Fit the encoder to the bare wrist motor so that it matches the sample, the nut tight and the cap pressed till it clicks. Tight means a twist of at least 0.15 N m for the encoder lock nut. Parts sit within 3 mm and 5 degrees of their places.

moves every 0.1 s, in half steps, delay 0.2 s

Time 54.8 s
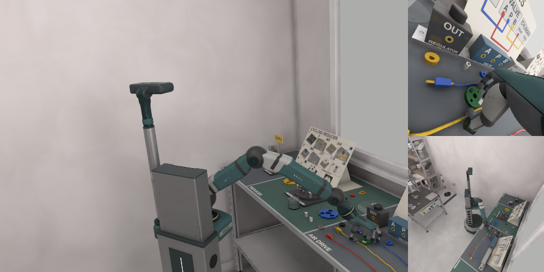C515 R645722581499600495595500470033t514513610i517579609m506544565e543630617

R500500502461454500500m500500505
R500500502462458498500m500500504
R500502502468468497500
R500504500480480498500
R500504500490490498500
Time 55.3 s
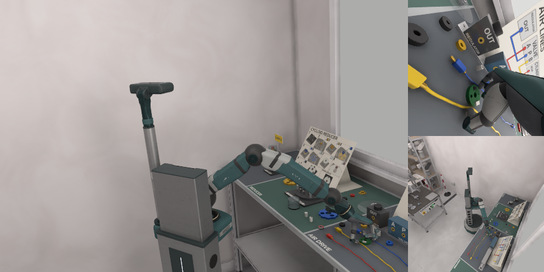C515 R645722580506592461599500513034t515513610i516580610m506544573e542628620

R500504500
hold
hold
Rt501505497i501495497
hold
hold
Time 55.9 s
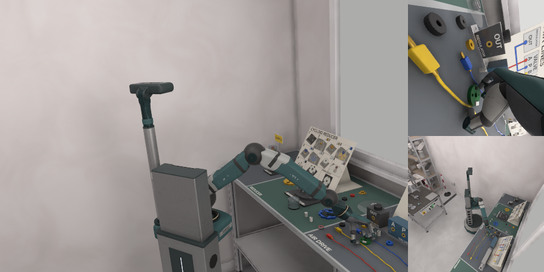C515 R645722579511587452597500523034t515513609i515580610m506544574e541627620

Rt501506499i501495500
Rt500501500i500499500
Rt500503499i500497499m500500498
Rm500500497
Rt500504499i500496499m500500497
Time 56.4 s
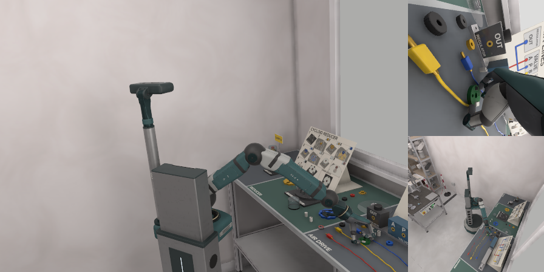C515 R645722579511587453597500523026t516519607i517575608m506544574e541627620

Rm500500497
Rm500500497
Rm500500497
R500500500504504501500m500500497
R500500500512512503500
R500500498522522503500m500500497
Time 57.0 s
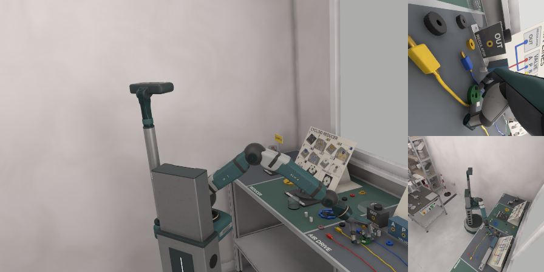C515 R645722579511587453597500522025t516519606i516575607m506544568e541627620

R500500498530532503500
R500500500534538502500
R500500500534540502500
R500500500533542497500
R498500498532542495500
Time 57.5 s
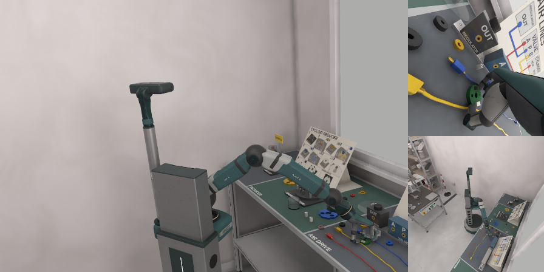C515 R645723580501596471600499500025t516519606i516575607m506544565e543629619

R498500498530542492500
R498500500531542490500
R498502500529544488500
R498500500528544486500
R500500500526542483500
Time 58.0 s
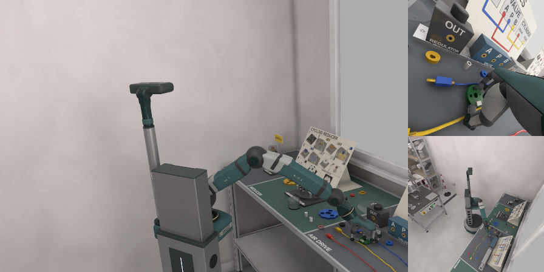C515 R644723581501600501593500462025t516519606i516575607m506544565e543630617

R500500500525540481500
R500500500522534482500
R498500500515524487500
R498500500508514492500
hold
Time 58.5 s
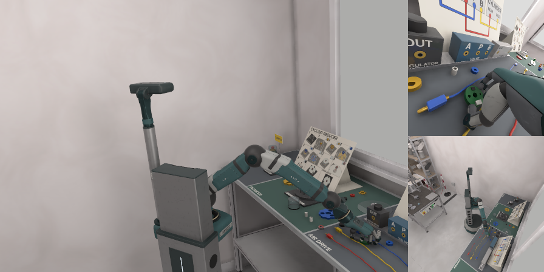C515 R645723582520596521572500431025t516519606i516575607m506544565e541628617

hold
R500502500500500500500t500502500
Rt500501500i500499500
R500500500t500499500i500501500
Rt499497501i500503500
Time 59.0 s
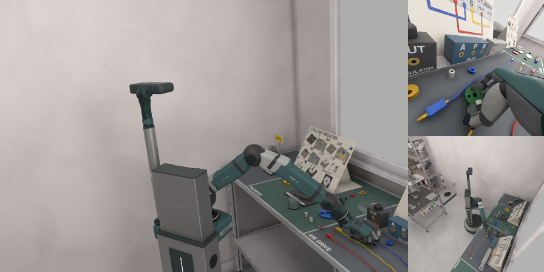C515 R645723582525594523568500427025t516519606i516575607m506544565e541628617

Rt499495503i499504502
hold
Ri499503502m500500501
Rt500497501
hold
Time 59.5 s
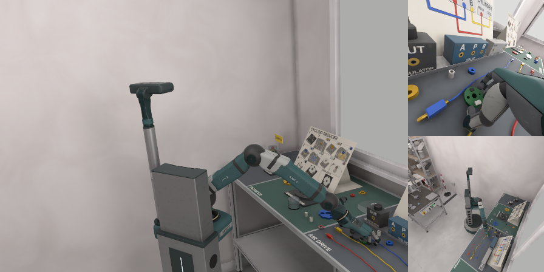C515 R645722581525594523568500427030t515516608i516578609m506544565e540628617

Rt499497501
Ri500500501
R500502502495492505500
R500500502487482512500t499498501
R502500502480470516500
R503500503473458521500
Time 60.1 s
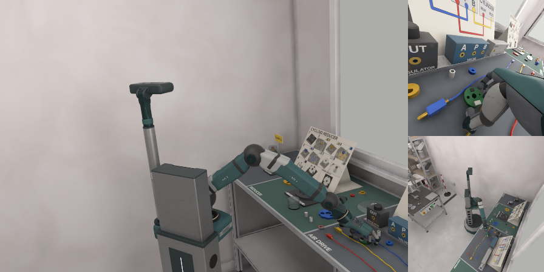C515 R645722582522595522571500429033t515514609i515580611m506544566e541628617

R503500503469452520500
R503500503467450517500
R501500504466450515500t499500500
R501500504467450511500
R501500504465452509500t500501500m500500502
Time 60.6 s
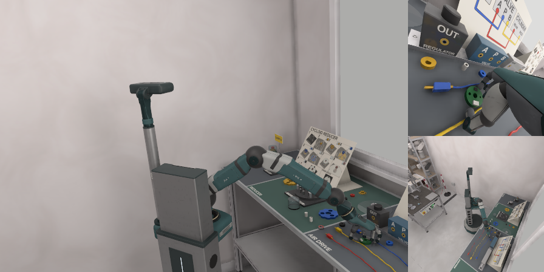C515 R645722581500600500593500463034t515513610i515580611m506544566e543630617

R501500504464452504500
R501500504463456500500i500500499
R501500504467460499500
R502502502478474499500m500500502
R500506500488486499500m500499503
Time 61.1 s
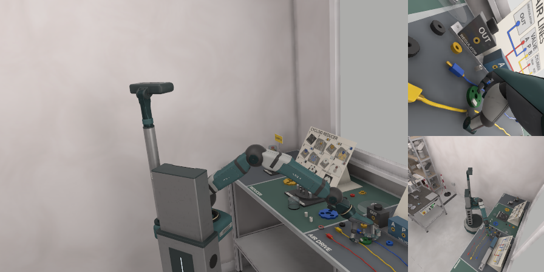C515 R645722581502595468600499505033t515514610i515580610m506544567e542629619

R500504500i500500501m500499504
Rt501500500m500500503
R500504500500500500500
hold
Rt501499500
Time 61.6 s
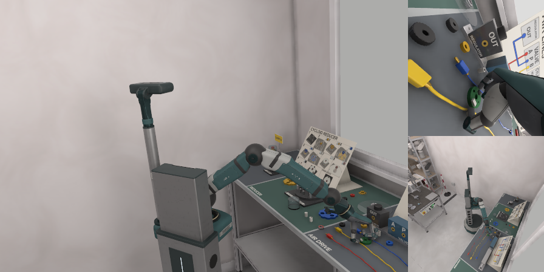C515 R645722581506591460599500515033t515514610i515580610m506543571e542628620

Rt502504497i501496497m500500502
Rt501504497
Rt501505498i501496498
Rt501505499i501495500
Rt500502500i500499500
Rt500503499i500497499m500500498
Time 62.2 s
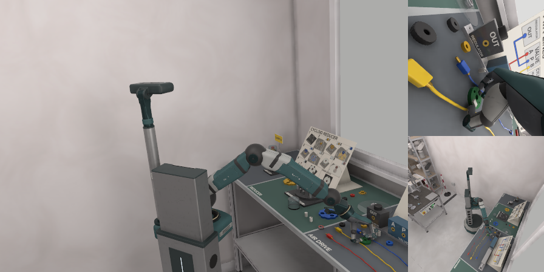C515 R645722581506591460599500515028t516517607i516576608m506543574e542628620

Rm500500497
Rt500504499i501496499m500500497
Rm500500497
Rm500500497
Rm500500497
R500500500502502500500
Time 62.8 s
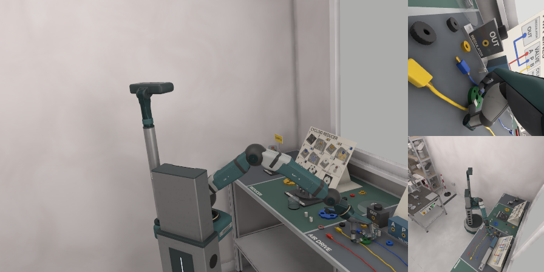C515 R645722581506591460599500515026t516519606i517575608m506544570e542628620

R500500500508508502500m500500497
R500500500514516501500
R500500498522526501500
R500500498529532500500m500501498
R500500498531536499500
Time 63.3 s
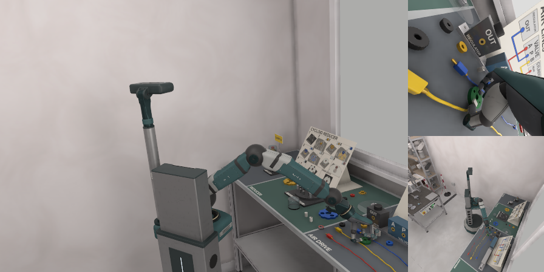C515 R645723581503594467600500507026t516519606i517575608m506544566e543629620

R500500500531540497500
R500500500530540494500
R498500500528540492500
R498500498526540492500
R498500498527540490500
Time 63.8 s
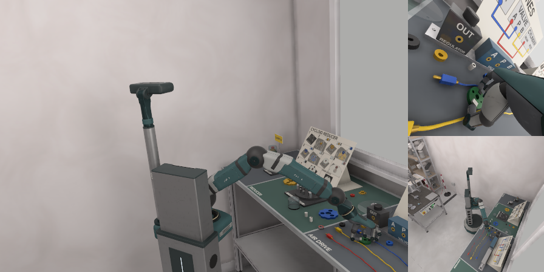C515 R645723582498600492597500475026t516519606i517575608m506545564e543630618

R498502500528540486500
R498500500526540483500
R498500500524538483500
R500500500522534482500
R500500500516526485500
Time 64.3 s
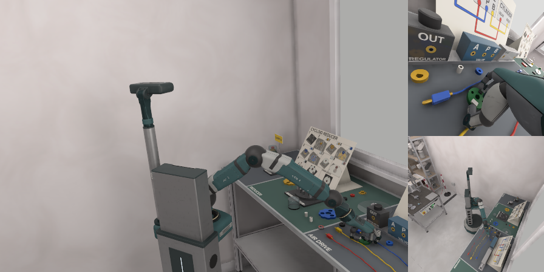C515 R645723582513598517579500439026t516519606i517575608m506545564e542629617

R500500500511516488500
R500500500506508493500
hold
R500500500500500500500
hold
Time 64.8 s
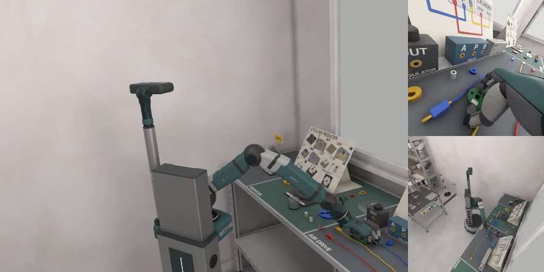C515 R646723583527593524567500426026t516519606i517575608m506545564e541628617

Rt501502500i500497499
Rt500501500i500499500
Rt499499500i500501500
Rt499497501i500503501
Rt499495503i499504503
hold
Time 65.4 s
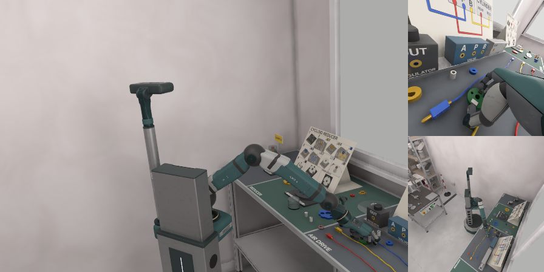C515 R646723583527593524567500426027t516518607i516576608m506545564e541628617

Rm500500501
Ri500502501
Rt499498501
hold
Rt499497501
R496504499498498502500
R494506499497496503500
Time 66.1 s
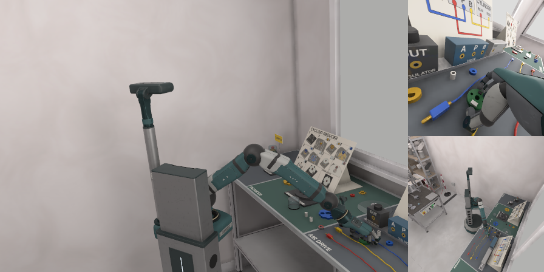C515 R646722583527593524567500426033t515515609i516580611m506545565e541627617

R494506499
hold
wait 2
Rt500504497i500495497m500499509
Rt500505497
hold
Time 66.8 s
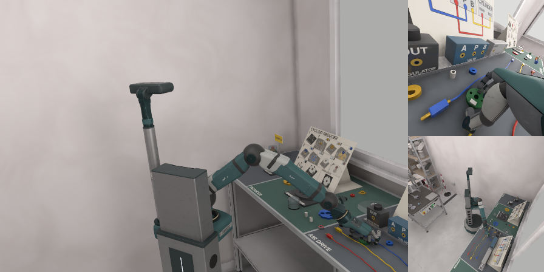C515 R645722582525594523568500427034t516514609i516581611m506545565e540627617

Rt500505499i500497499
Rt500501499i500498499
Rt500503499i500496499m500500499
Rt500505499i501494498m500500497
hold
Rt501506499i501494498m500500497
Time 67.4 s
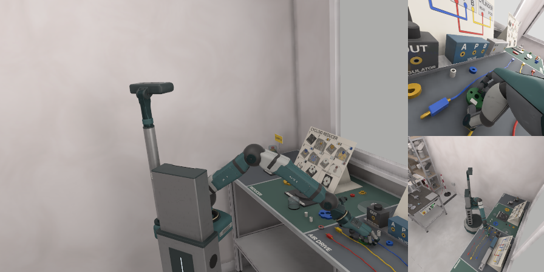C515 R645723582525594523568500427027t516518606i516576608m506544574e540627617

Ri501494499m500500497
Rm500500497
Rm500500497
hold
R500488502m500500497
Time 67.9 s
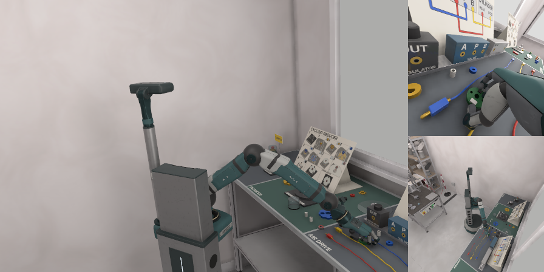C515 R645723582525594523568500427026t517519606i516575607m506544569e540627617

R500470502
R498454520500496500500m500500497
R493446550500492500500
R487446577500488500500
R481456594500486500500m500501499
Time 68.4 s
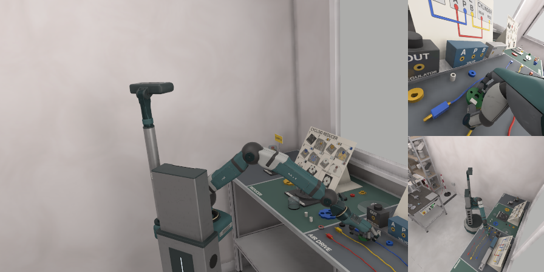C515 R645717584525594524569500428026t517519606i516575607m506544565e538625619

R477464602500484500500
R475466605502484502500
R472466607502484502500
R470466606500484500500
R470466606500482500500
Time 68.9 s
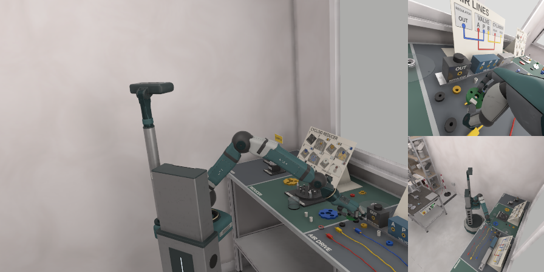C515 R640707605523594526577499436026t517519606i516575607m506545563e529614629

R470466606500482502500
R470468608502482502500
R474470609502480502500
R475476611500480500500
R477484614500478500500
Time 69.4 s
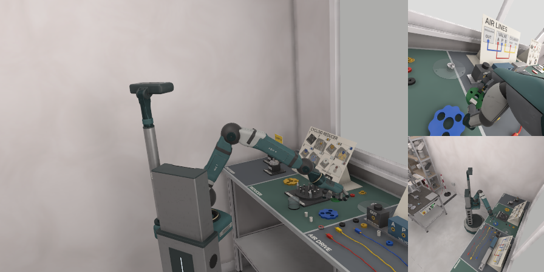C515 R632698632518594529586500449026t517519606i516575607m506545563e518606638

R477490614502478500500
R477496614502478500500
R474498615502478500500
R471498614502478500500
R469500614500478500500
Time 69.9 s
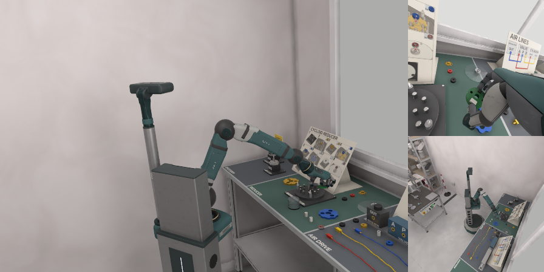C515 R625693663511594532595500468026t517519606i516575607m506545563e513604645

R471500614500478500500
R471500614500478502500
R471500614502478502500
R471500614502478500500
R471500614502478498500
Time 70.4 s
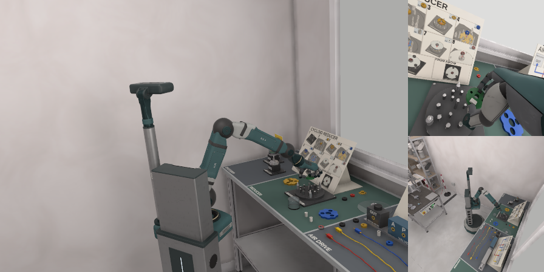C515 R617693692504594533599500488026t517519606i516575607m506545563e511604651

R469500614500478500500
R467500612500478500500
R465498611502480500500
R465498611502480500500
R465498611502480500500
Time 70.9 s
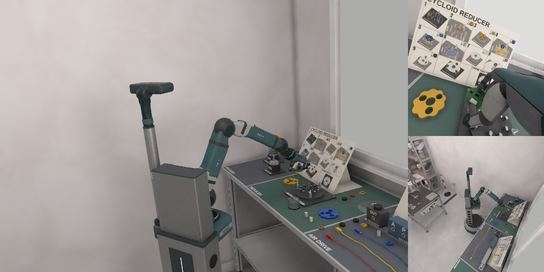C515 R610693721497594533600500508026t517519606i516575607m506545563e513606660

R467498612502480500500
R469496614502482500500
R472496615502482500500
R472498615500482500500
R473496613500482498500
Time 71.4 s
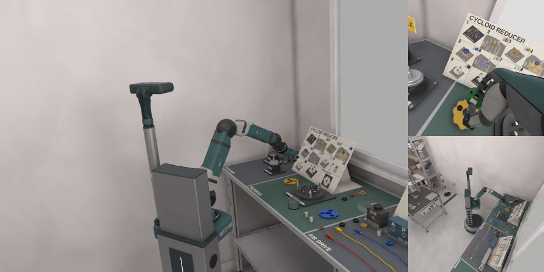C515 R601692750491594533597501525026t517519606i516575607m506545563e515610670

R471496614502484498500
R467496612502486500500
R466498607502486500500
R466498599502486498500
R471504575502490498500
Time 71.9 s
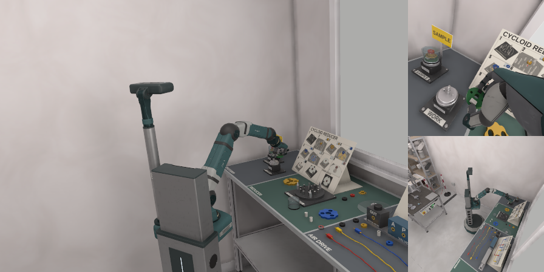C515 R594691779486594531592501540026t517519606i516575607m506545563e519620685

R482516545502494500500
R492518519
R497508505
hold
hold
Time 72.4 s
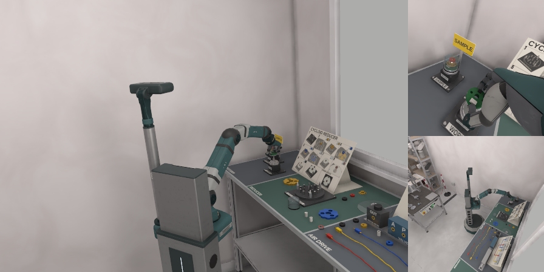C515 R588694796484594530588500547026t517519606i516575607m506545563e520628694

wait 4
R502500498
hold
hold
hold
R501502496498498500500
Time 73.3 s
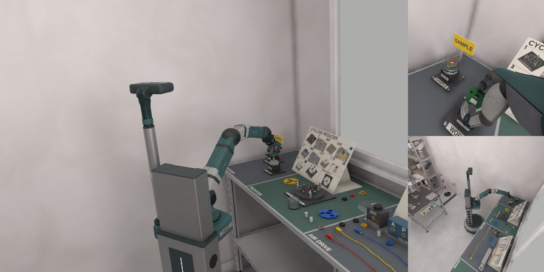C515 R588694796484594530588500547026t517519606i516575607m506545563e520628694

R502502492
R502504490498498500500
R500504490
R500510492
R501514494500500500500
R502518498
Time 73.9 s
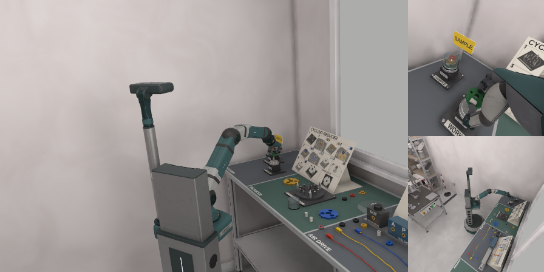C515 R589695794484594529588500548026t517519606i516575607m506545563e520627693

R500522500
R500522500
R500518500
R500510500
hold
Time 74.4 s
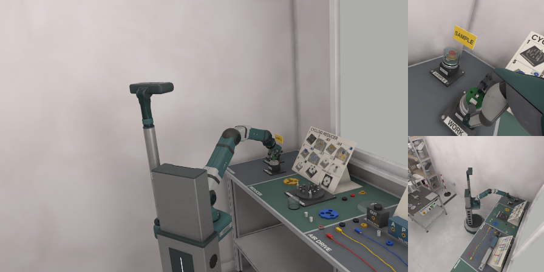C515 R589700793484594529588500548026t517519606i516575607m506545563e521628694

hold
hold
R500502498498498500500
R500504498497496497500
R502506500
R500506500
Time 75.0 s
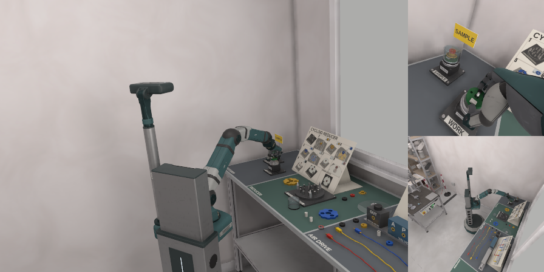C515 R589701793484595528588500548026t517519606i516575607m506545563e521629694

R500504500
hold
hold
R500504500
R500508500
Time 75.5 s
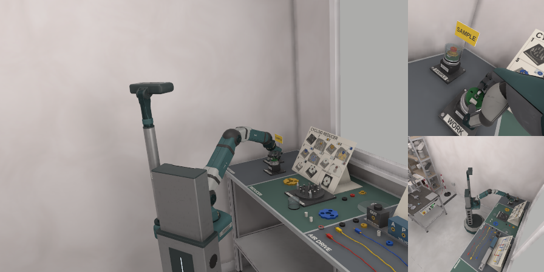C515 R589703793485595527587500549026t517519606i517575607m506545563e521629695

R500510500
R500508500
hold
hold
hold
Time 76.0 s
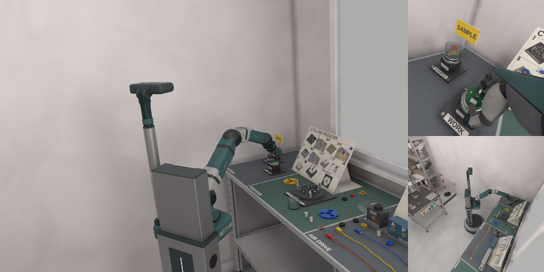C515 R589704793485595527587500549026t517519606i517575607m506545563e521630695

Rt500503499i500497499
Rt500499500i500499500
Rt499498501i500502500
Rt499496502i499504502
Rt499495504i499506505m500499503
Rt499495504m500500506
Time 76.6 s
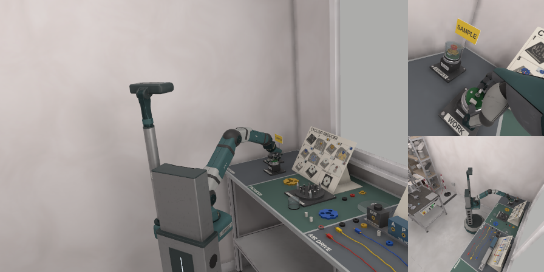C515 R589704793485595527587500549028t517518607i516576608m506545563e521630695

Ri500502502m500500506
Rm500500506
Rm500499505
Rm500499504
R500498500
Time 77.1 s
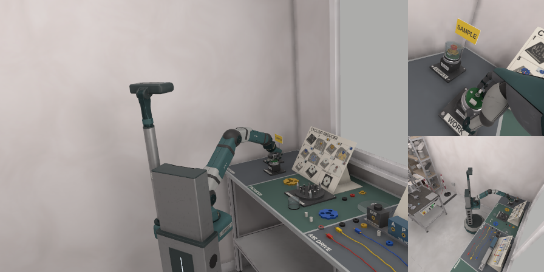C515 R589704793485595527587500549036t515512611i515582612m506544570e521630695

R500496500
R500484500m500500501
R500466498
R501452496
R503446495500502500500
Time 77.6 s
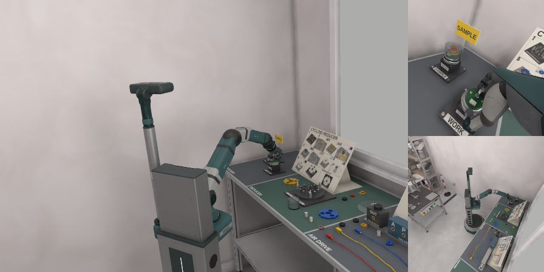C515 R589703793485595527587500549036t515512611i515582612m506543574e521629695

R513454480502506500500
R531466454506514501500
R545482426510522502500
R552492411512526503500
R554498403512528503500
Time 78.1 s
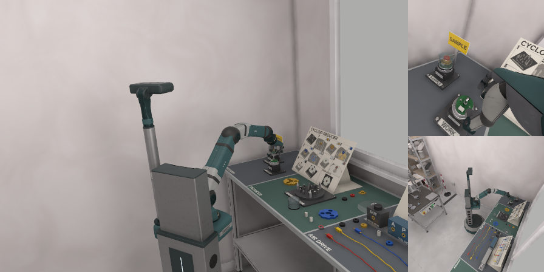C515 R591692790485595529588499547036t515512611i515582612m506543574e520624690

R555500402512528503500
R555502402512528501500
R557502402512528501500
R557502402512528501500
R557502402512528501500
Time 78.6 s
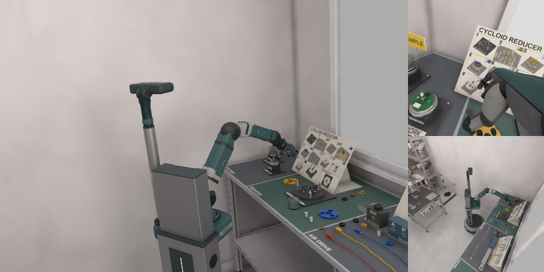C515 R604690767492590542597497524036t515512611i515582612m506543574e520615677

R557502402513528499500
R557500400513528499500
R557502400513528499500
R557502402513528499500
R557502402513528499500
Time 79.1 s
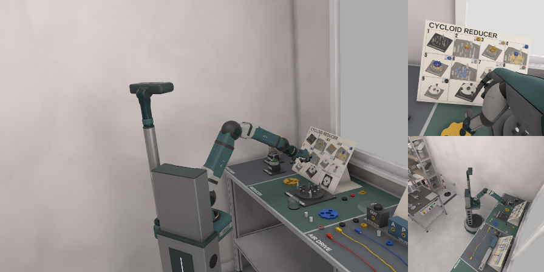C515 R621690739506584554600496495036t515512611i515582612m506543574e521612667

R557500400513528499500
R557500400513528497500
R557502402513528497500
R557502402513526497500
R557502402513526495500
